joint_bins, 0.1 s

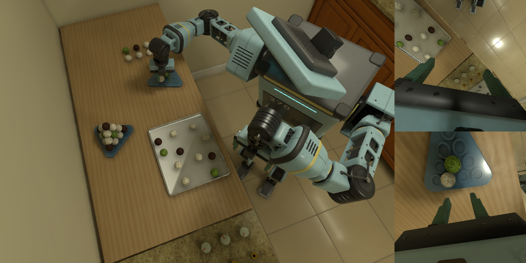R joints -40 59 68 117 78 -100 -43, 228 -594 75, 0 -1 -100, -65 76 -1, 44. L joints 122 7 -67 85 101 -115 83, 431 -4 325, 0 0 -100, 0 100 0, 110. Torso joints 459. Base. Camera 813 77 1151, -37 -29 -88, -62 79 -1

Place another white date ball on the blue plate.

130 134 123 138 131 128 137 102 128 128 128 128 128 128 128 255 128 128 128 128
